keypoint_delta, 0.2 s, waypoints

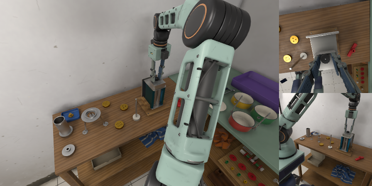R 96 436 629, 0 100 1, 83 0 56, 36. Base. Camera 669, 0 66 75, 100 0 0

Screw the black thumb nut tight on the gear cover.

R500500500520501481480500518
